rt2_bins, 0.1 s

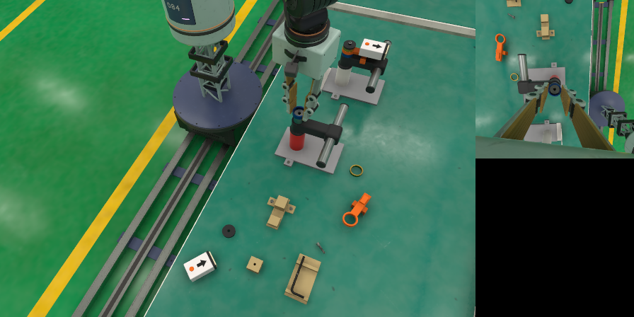R 514 622 183, 0 0 -100, -17 -98 0, 35. Camera 1100 797 922, -44 -30 -85, -43 90 -9

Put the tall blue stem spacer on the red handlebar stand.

0 128 128 126 128 128 128 210
